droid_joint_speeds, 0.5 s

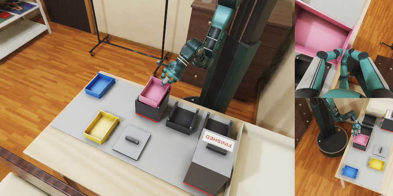R joints -22 15 128 -13 -95 157, 486 75 150, 26 -33 -91, -86 -50 -7, 0, tips 0 -11 152, 5 3 150, -6 4 151. Torso joints 691. Base. Camera 947 693 900, -33 -57 -76, -87 49 1

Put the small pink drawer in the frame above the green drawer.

[0.12, -0.06, -0.10, 0.18, 0.12, 0.05, 0.88, 0.000, 0.000, 0.000, 0.000, -0.002, 0.000, -0.002, 0.000, 0.002, 0.000, 0.000, 0.000, 0.000]
